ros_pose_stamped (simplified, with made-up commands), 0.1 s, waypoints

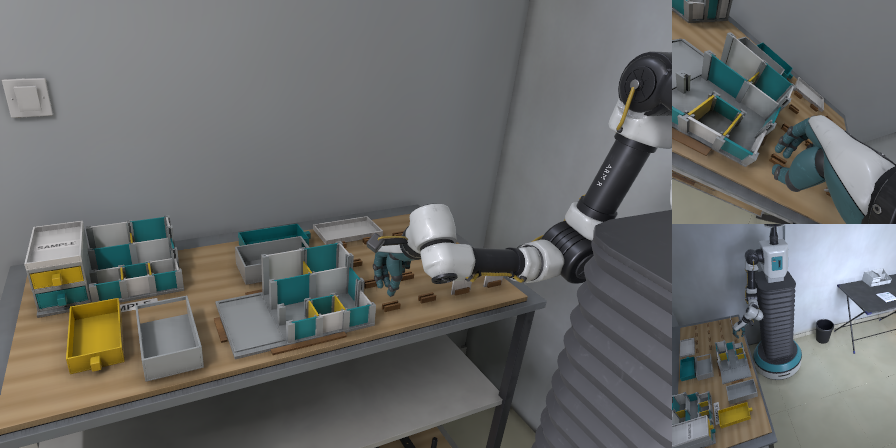R 367 -385 107, 0 -4 -100, 2 -100 4, 16, tips 15 31 124, 24 62 126, 6 62 125, -10 41 66, -22 39 59. Base. Camera 797 409 692, -32 -84 -44, -94 35 3
pose: {position: {x: 0.3672, y: -0.3849, z: 0.1067}, orientation: {x: 1.000, y: 0.010, z: 0.001, w: 0.020}}
gripper: {position: 0.0162}
thumb: {thumb_x: 0.0150, thumb_y: 0.0313, thumb_z: 0.1243}
index: {index_x: 0.0240, index_y: 0.0625, index_z: 0.1256}
middle: {middle_x: 0.0063, middle_y: 0.0625, middle_z: 0.1253}
ring: {ring_x: -0.0099, ring_y: 0.0406, ring_z: 0.0656}
little: {little_x: -0.0217, little_y: 0.0393, little_z: 0.0594}
base: {forward: 0.0000, left: 0.0000, turn_left: 0.000}

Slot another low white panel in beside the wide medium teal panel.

pose: {position: {x: 0.2655, y: -0.4007, z: 0.0967}, orientation: {x: 1.000, y: 0.005, z: -0.001, w: 0.020}}
thumb: {thumb_x: 0.0149, thumb_y: 0.0314, thumb_z: 0.1243}
index: {index_x: 0.0240, index_y: 0.0626, index_z: 0.1256}
middle: {middle_x: 0.0063, middle_y: 0.0624, middle_z: 0.1253}
ring: {ring_x: -0.0099, ring_y: 0.0408, ring_z: 0.0647}
little: {little_x: -0.0214, little_y: 0.0392, little_z: 0.0589}
base: {forward: 0.0000, left: -0.0001, turn_left: 0.001}
